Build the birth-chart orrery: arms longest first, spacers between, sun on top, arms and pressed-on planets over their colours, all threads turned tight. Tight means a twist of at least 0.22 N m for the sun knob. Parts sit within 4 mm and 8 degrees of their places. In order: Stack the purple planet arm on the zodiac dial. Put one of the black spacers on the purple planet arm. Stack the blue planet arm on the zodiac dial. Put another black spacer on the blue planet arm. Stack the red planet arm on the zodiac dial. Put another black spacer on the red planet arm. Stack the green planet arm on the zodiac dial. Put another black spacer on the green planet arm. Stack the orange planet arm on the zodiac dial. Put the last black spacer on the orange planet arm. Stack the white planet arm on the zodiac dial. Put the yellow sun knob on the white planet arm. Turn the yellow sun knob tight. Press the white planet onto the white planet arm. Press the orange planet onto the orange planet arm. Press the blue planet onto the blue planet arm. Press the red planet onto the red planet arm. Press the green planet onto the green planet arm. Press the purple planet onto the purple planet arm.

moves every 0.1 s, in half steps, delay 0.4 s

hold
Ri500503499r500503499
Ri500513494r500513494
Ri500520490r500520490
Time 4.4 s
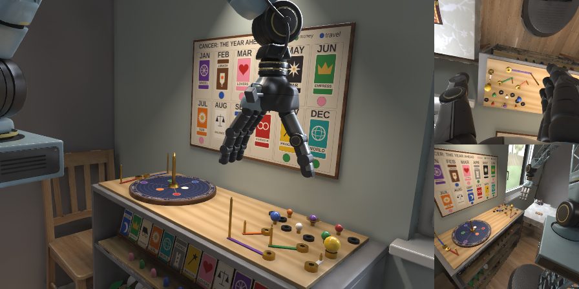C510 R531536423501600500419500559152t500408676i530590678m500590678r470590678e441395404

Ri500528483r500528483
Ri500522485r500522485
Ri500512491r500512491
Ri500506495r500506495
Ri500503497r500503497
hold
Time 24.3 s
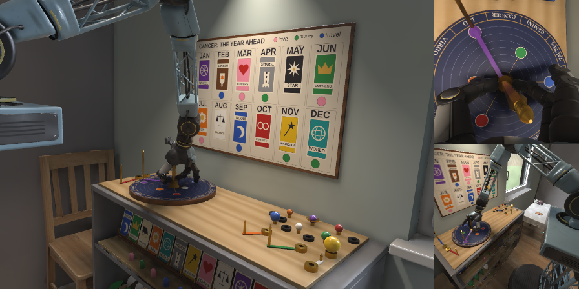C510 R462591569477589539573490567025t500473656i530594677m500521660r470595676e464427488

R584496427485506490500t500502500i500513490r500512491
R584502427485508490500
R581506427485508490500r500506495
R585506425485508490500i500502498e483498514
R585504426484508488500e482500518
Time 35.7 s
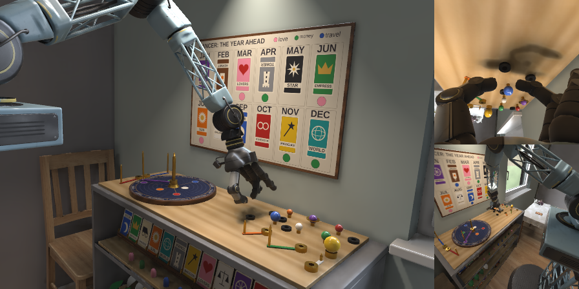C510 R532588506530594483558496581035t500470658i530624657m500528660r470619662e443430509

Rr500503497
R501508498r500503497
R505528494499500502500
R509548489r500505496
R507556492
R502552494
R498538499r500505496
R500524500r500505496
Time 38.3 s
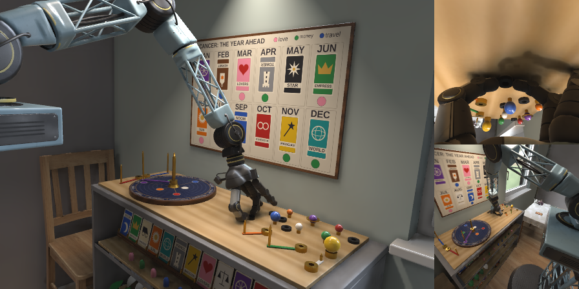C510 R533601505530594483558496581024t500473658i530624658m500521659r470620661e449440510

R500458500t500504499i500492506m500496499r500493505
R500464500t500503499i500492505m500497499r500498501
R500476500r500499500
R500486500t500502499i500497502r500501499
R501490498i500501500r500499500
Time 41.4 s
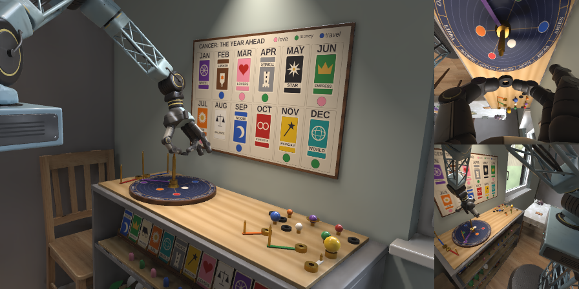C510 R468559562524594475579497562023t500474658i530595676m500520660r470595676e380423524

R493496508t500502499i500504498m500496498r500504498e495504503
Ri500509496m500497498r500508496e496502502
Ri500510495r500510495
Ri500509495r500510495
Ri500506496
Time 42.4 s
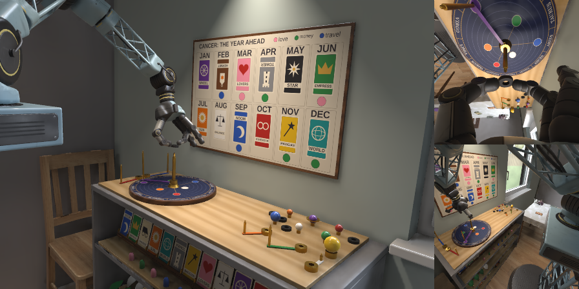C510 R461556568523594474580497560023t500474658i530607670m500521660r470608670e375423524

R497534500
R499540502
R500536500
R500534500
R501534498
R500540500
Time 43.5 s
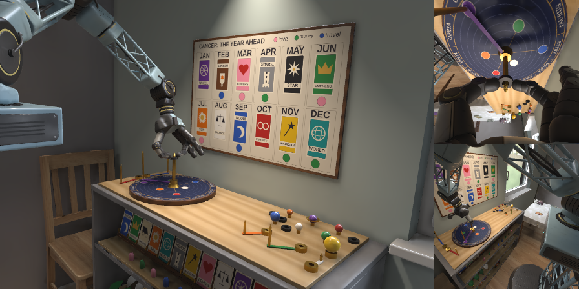C510 R461570569522594474581497559022t500475658i530609668m500520659r470610668e378430528

R501552498
R501534498
R498520499
R500510500
R500504500
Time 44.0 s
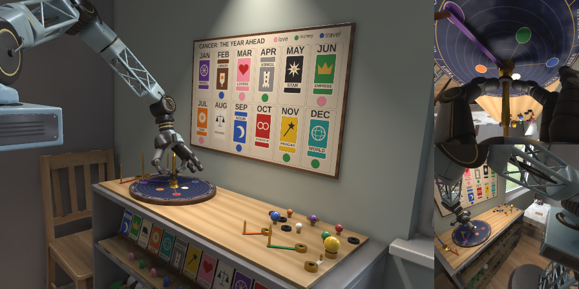C510 R461587569522594474581497559022t500475658i530609668m500520659r470610668e380443534

Rm500496499
Rt500502499i500499501r500499501
Rt500503499i500497502m500495499r500496502
Rt500502499m500496499
R500502500500498500500t500501500i500499500m500499500r500499500
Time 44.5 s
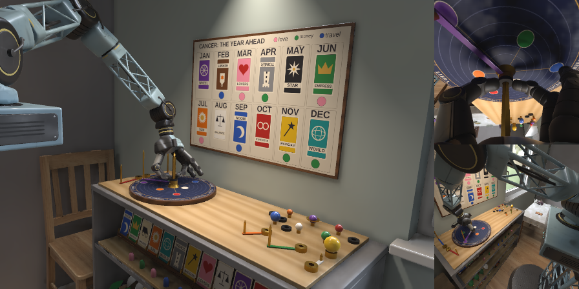C510 R461590569522594475581497559022t500475658i530609668m500520659r470610668e380445534

Rt500499500i500502499m500501500r500503498
hold
Rt500498500i500502499m500501500
Rt500498500m500502500
R500496500t500496500m500504500r500501500
R499474502t500494501i500505496m500508500r500506497
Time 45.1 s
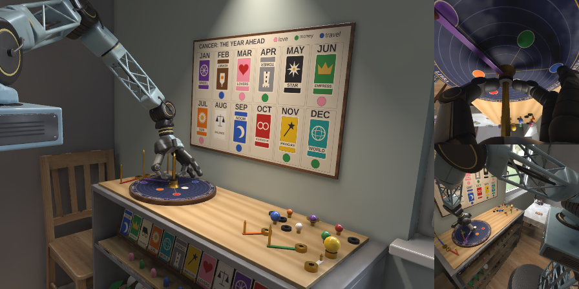C510 R461590569522594475580497560023t500474657i530608669m500520659r470608669e380445534

R495448506t500496500i500510493m500506500r500509494
R482426518503500503500t500499500i500512491r500510492
R468422531506500505500i500510493r500508493
R457424547509498508500i500506495r500506495
R446432557509496511500r500504497e485452477
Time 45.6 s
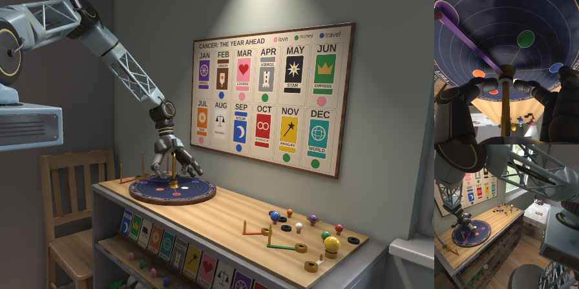C510 R461589569522594475580497560030t500471658i530610668m500525660r470612667e380444534

R441434563511496512500i500502498e487458478
R441436563511498512500
R442434564511498512500
R444434562511496512500
R442434564512496510500
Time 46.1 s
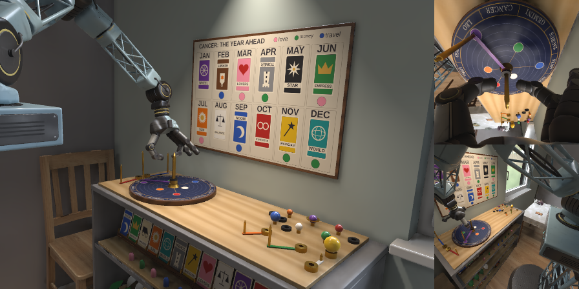C510 R450569580517597482579498561035t500470657i530624658m500528660r470624657e376428527

R441436563514496512500
R441436563512498513500
R445442558511498512500e499482489
R454476550509498511500e497500500
R466512537506498508500e501514508
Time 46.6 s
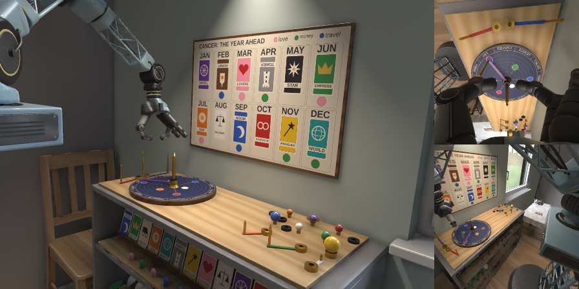C510 R435552596508599492578499563035t500470657i530625657m500528660r470624657e375419521

R483532520505498504500
R495528509
R498518499502500501500
R498510499
hold
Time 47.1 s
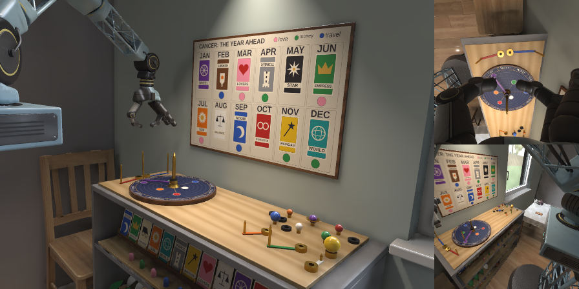C510 R423545609500600499576500565035t500470657i530625657m500528660r470624657e374419521

hold
R501500498
hold
hold
hold
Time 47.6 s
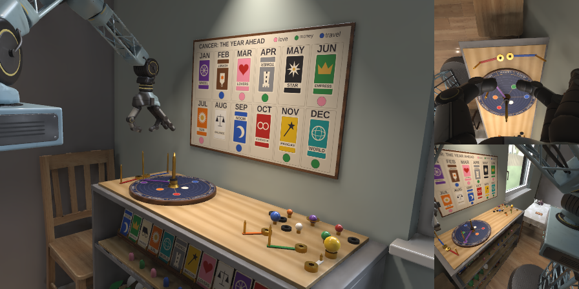C510 R422549609499600500576500565035t500470657i530625657m500528660r470624657e375420522

R500504500500490500500
R502512501500478500500
R503520503500470500500
R500524503500464500500
R500524503500462500500
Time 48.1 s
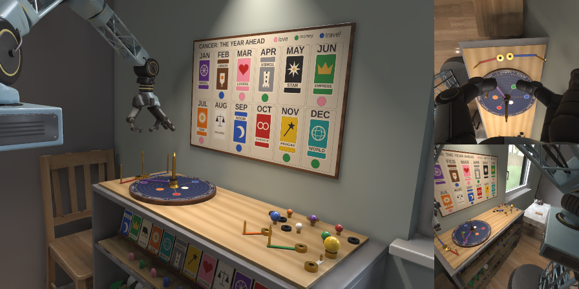C510 R422549609499600500576500565035t500470657i530625657m500528660r470624657e375420522

R500524503500460500500
R503524503500462500500
R499524502500462500500
R500524500500462500500
R502524501500460500500
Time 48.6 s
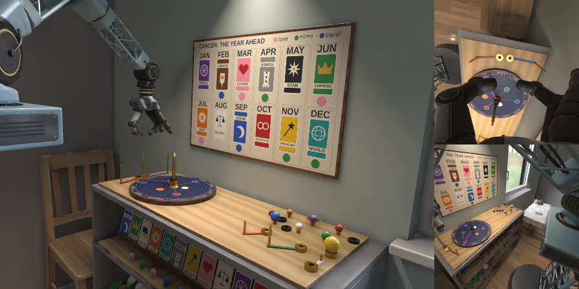C510 R423554610500600500554500584035t500470657i530625657m500528660r470624657e380422523

R503524503500460500500e513512506
R500524503500462500500
R499524502502462501500
R500524503502462501500
R503524503500462500500
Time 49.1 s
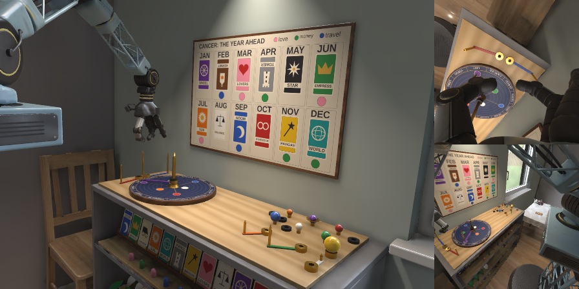C510 R423561610500600500521500598035t500470657i530625657m500528660r470624657e384425525

R503524503500462500500
R500524503500462500500
R502524501501462498500
R500524503500462500500
R500524503500460500500
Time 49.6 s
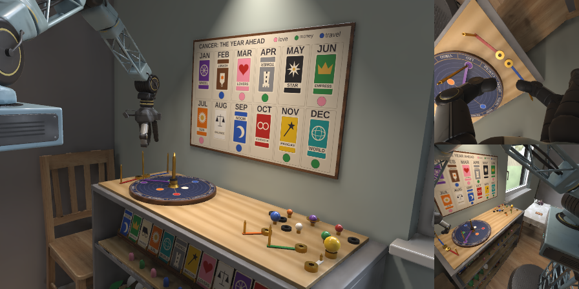C510 R423566611500600500490500600035t500470657i530625657m500528660r470624657e388427526

R500524503500460500500
R502524501502462501500
R500524503502462501500e515514505
R500524503500462500500
R502524501500462500500
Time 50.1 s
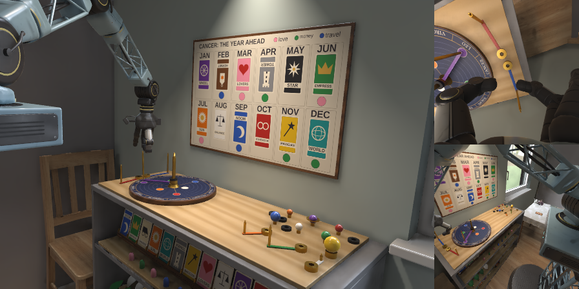C510 R423573612500600500454500589035t500470657i530625657m500528660r470624657e394431527

R502524501500462500500
R502526501500462500500
R500524503500462500500
R500524503502460501500
R503522503502462501500
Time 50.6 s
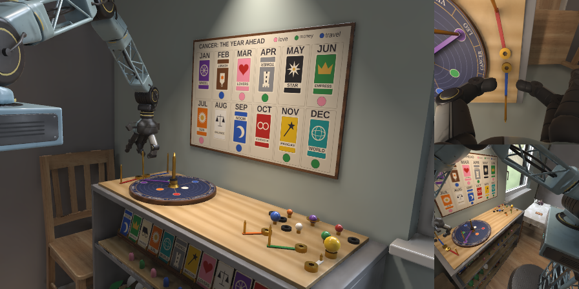C510 R423579613500600500427500568035t500470657i530625657m500528660r470624657e399435529

R502522501500466500500
R500518503501472498500
R499512502501480498500
R500508500500488500500
R500504500500492500500
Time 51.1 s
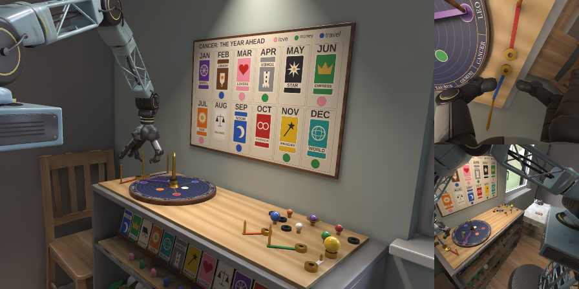C510 R424586613500600500408500539035t500470657i530625657m500528660r470624657e404440530

hold
hold
R501500498
hold
hold
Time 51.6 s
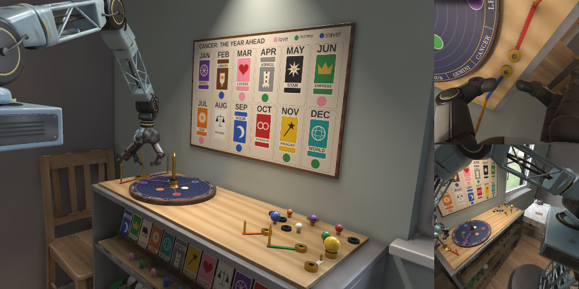C510 R424588614500600500403500526035t500470657i530625657m500528660r470624657e405441530

hold
R500522497
R498546496500502503500
R498560496
R501552498
R501538498
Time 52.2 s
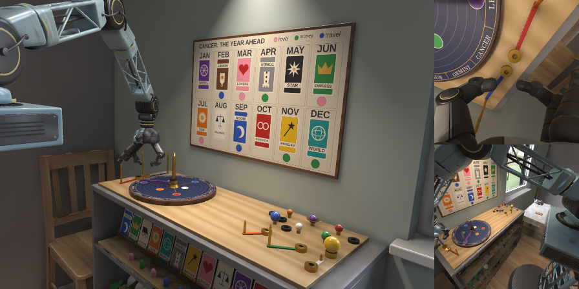C510 R424589614500600500403500525035t500470657i530625657m500528660r470624657e405442530

R500524500
R500516500
R500508500
R500504500t500500501m500500501
hold
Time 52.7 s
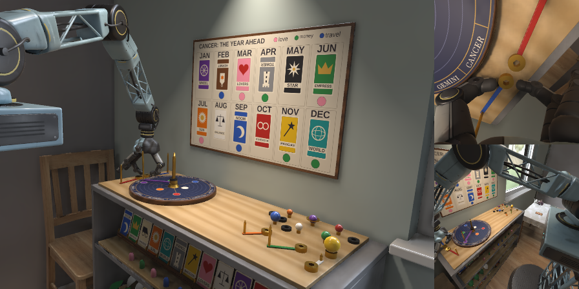C510 R423601613499600500404499526035t500470657i530625657m500528660r470624657e407450533

hold
Rt500503501m500497501
R500502500t500504501m500496501
Rm500496501
R498502499t500504500m500495500
Rm500495500
Rt500498500m500499500
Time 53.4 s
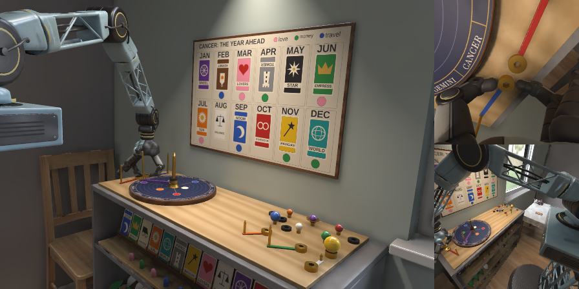C510 R424602613499600500404499526033t500471657i530625657m500527660r470624657e407451533

Rt500505497i500497503m500490495r500498501
Rt500512494i500493506m500479489r500495504
Rt500518491i500493506m500472483r500493506
Ri500492506m500474484r500492506
Rt500519491i500492506m500473484r500492506
R500496500i500492506r500492506
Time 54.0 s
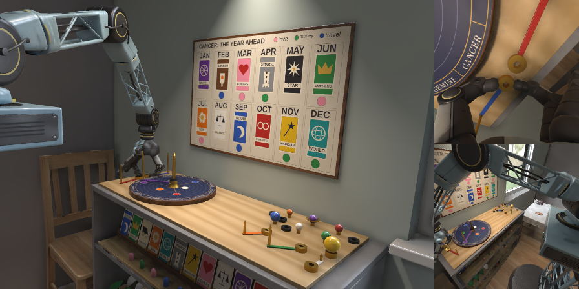C510 R423602613499600500404499526023t500474657i530622659m500521659r470622659e407451533

R500484500i500492505m500472484r500492505e490488499
R500470500i500492505r500492505e488478495
R500460500i500492505m500471483r500492505e494472492
R500460500i500492505r500492505
R502468501i500493504r500493504
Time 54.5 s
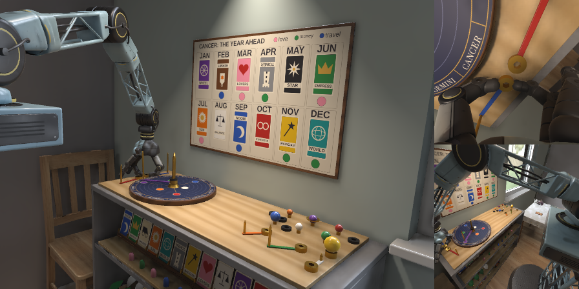C510 R423602613499600500404499526022t500475657i530611668m500521659r470612667e407451533

R500478500
R500488497
R500492500
R500496500
Rt500517491i500498500r500498500
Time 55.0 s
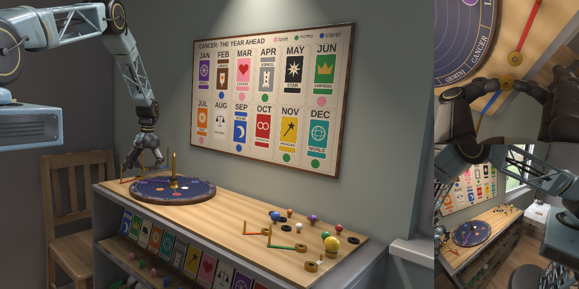C510 R423593613499600500403499526022t500476657i530599675m500521659r470599675e406444531

hold
Ri500498501r500498501
R503496497i500498501r500498501
R514480483
R529462467
R544442448
R551432438503500500500
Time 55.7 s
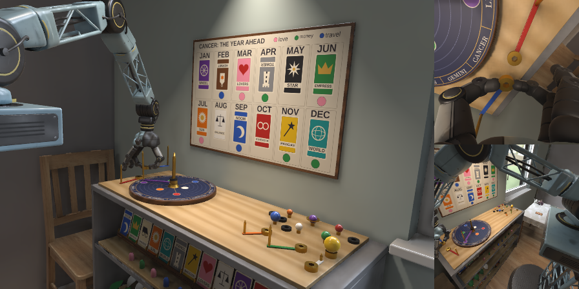C510 R423592613499600500404499526022t500476657i530597675m500521659r470597675e405443531

R553428435
R553426432
R555428433
R556428435500498500500
R553428435e523434443
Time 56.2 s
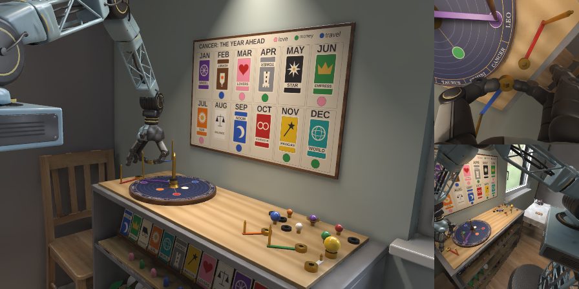C510 R433580603499600502404499526022t500476657i530595676m500521659r470595676e412426521

R555428433502500501500e520436440
R553428435
R555430433
R555440433500500500500
R552460437
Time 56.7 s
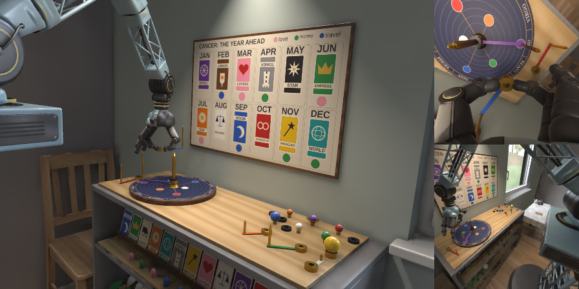C510 R445564588500600503403499525022t500476657i530595676m500521659r470595676e418412509

R537502458
R518542479
R504552495
R501538498
R501516498
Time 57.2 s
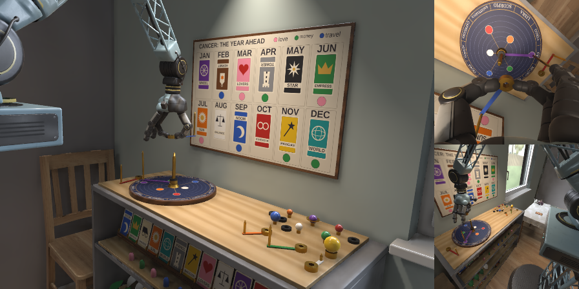C510 R460548570499600504403498525022t500476657i530595676m500521659r470595676e424398493

R501510498
hold
hold
hold
hold
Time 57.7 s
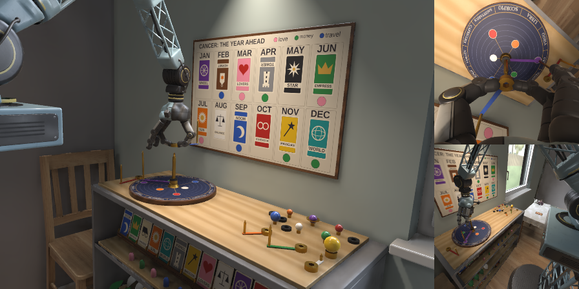C510 R461557568499600504403498526022t500476657i530595676m500521659r470595676e427402496

hold
R497516497501500498500
R497530495
R498538496
R500534500
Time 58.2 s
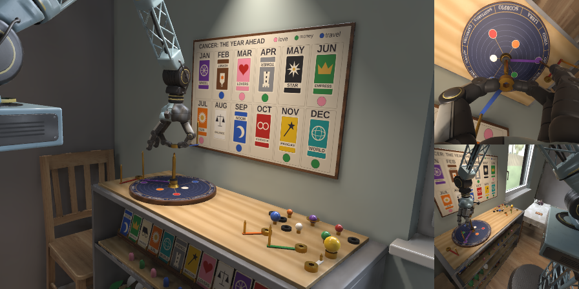C510 R461557568499600504403498526022t500476657i530595676m500521659r470595676e427402496

R500532500503500500500
R498530499
R500536500e503520518
R498546499
R498558499
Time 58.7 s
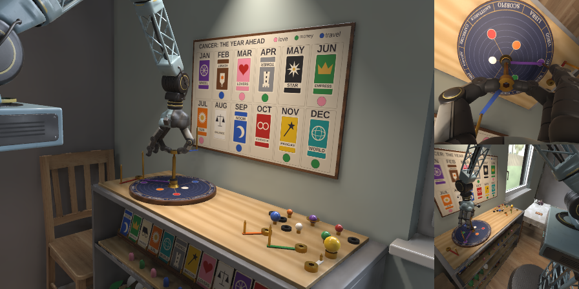C510 R461564568500600504403499526022t500476657i530595676m500521659r470595676e428406499

R498562499
R498564499
R498560499
R498548499
R498532499
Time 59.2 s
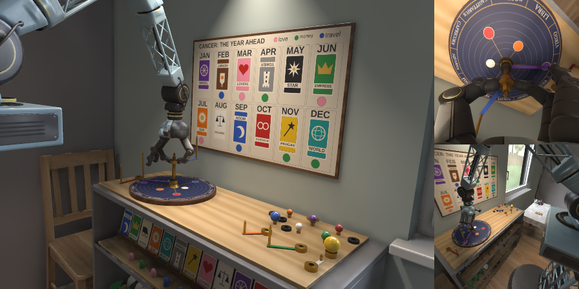C510 R461576568500600505403498525022t500476657i530595676m500521659r470595676e431414505

R498518499
R498510499
hold
hold
Rt500509496m500484492
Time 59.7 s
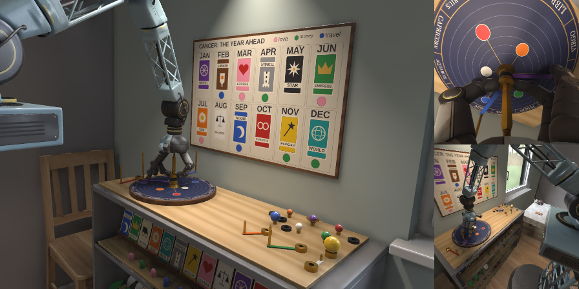C510 R461589568500600505403498526022t500476657i530595676m500521659r470595676e434422509

Rt500501500m500499500
Rt500499500m500500501
hold
Rt500499500m500500499
R498498499m500500499
R498474499t500495500i500502499m500505499r500502499
R498442499i500515492m500506500r500515492
R500416500t500495500i500517491r500517491
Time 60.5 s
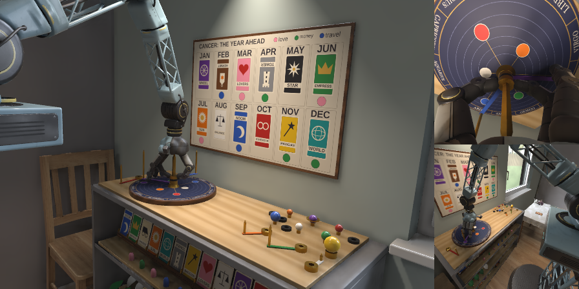C510 R461589568500600505403498526026t500473657i530595676m500523660r470595676e434422509

R501406498t500499501i500516490m500502501r500516490e473440467
R502404501t500501501i500516489r500516489
R501404498i500513490r500513490
R505404494
R516414482497502500500i500503497r500503497
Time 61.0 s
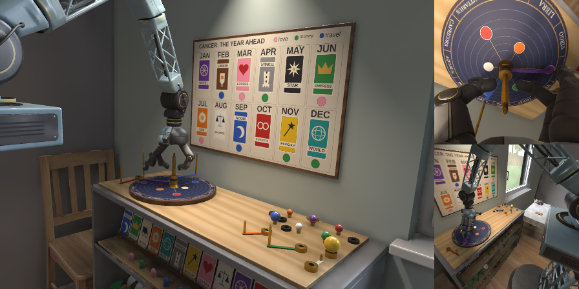C510 R461575568500600506403498525037t500468657i530611668m500528660r470611668e430412503

R541456459497506500500i500504496r500504496
R562500437499510502500
R565524437497522503500
R552522455496534505500i500505496r500505496
R535516475495540503500e504514514
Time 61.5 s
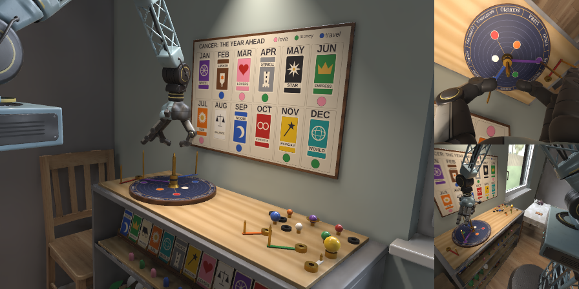C510 R463554566500600505403499526035t500470658i530621660m500528660r470621660e426400494

R527512484496540502500i500503497r500503497
R527510487496540502500
R528510482497540503500
R527512484496540505500
R526512485496540505500
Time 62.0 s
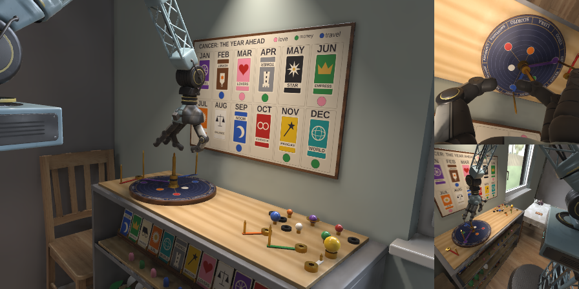C510 R476558554498600503415497552035t500470658i530625657m500528660r470625657e432401492

R527510487497540503500
R527510484499542504500
R527510484499540504500
R529510485499540504500
R527510487499540504500
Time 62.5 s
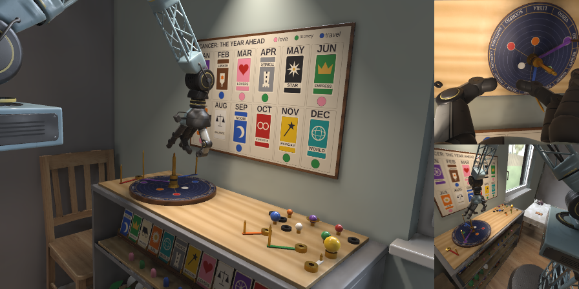C510 R483561550496600501436497577035t500470658i530625657m500528660r470625656e434404494

R526510485499540504500e508514507
R524510484499540504500
R524510484500540506500
R527510484502540504500
R529510485502540504500
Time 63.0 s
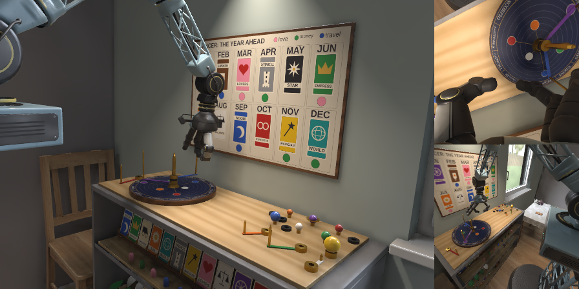C510 R490563546492600502468496595035t500470658i530625657m500528660r470625656e437407494

R526510485502540504500
R526510485502540504500
R526512482502540504500
R527510484502540504500
R527510484502540504500
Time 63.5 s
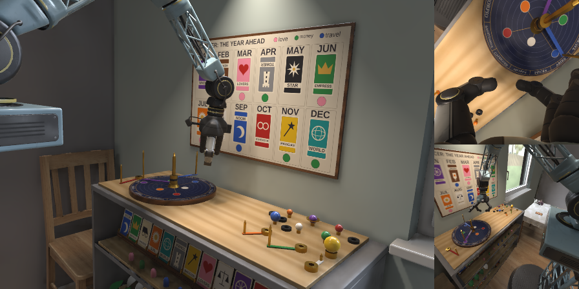C510 R497566542489599506507495600035t500470658i530625657m500528660r470625656e442411494

R526510485503540503500
R524510484503540503500e513506498
R524510484503540503500e511506499
R526510482505540504500e514506496
R526512482505540504500e515506492
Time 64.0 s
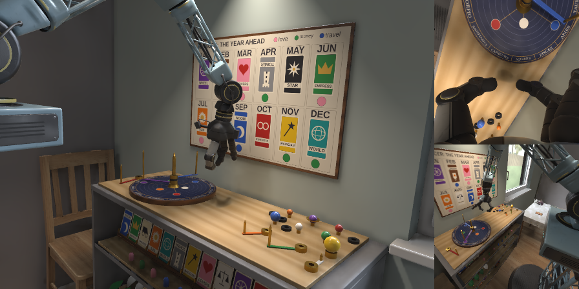C510 R503569539488599511539494592035t500470658i530625657m500528660r470625656e445413493

R526510482503540503500
R526510485504540501500
R523510485504540501500
R524510484504542501500
R526510482504542501500
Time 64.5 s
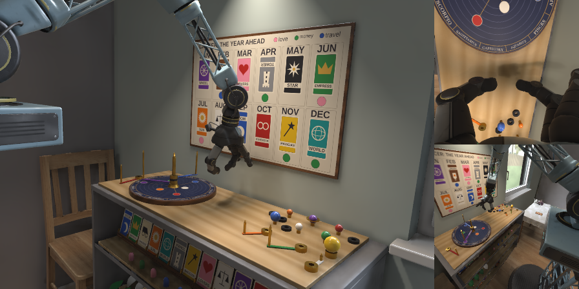C510 R510572535490598518569494572035t500470658i530625657m500528660r470625656e449414492

R524510484504540501500
R524510484504540501500
R526510485506540500500
R524510484506540500500
R524510484504540498500
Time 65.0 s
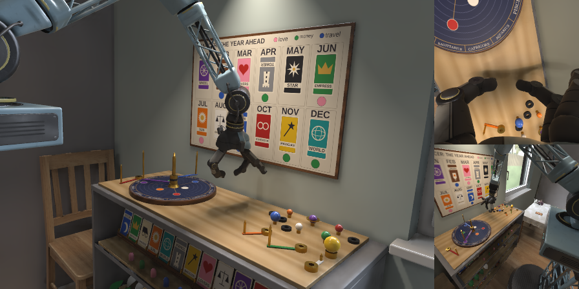C510 R516574531497597524590493542035t500470658i530625657m500528660r470625656e452415490

R523510485504540498500e502504501
R525510487504540498500
R523510485504540498500
R524510484504542498500
R523512486504542498500
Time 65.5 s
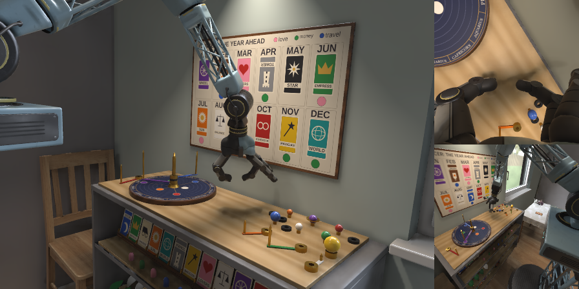C510 R524577527507596528600492504035t500470658i530625657m500528660r470625656e455416488

R525512487504540498500
R525510487504540495500
R529510485504540495500
R544514482503538497500e507522514
R565522477503534497500e514538520
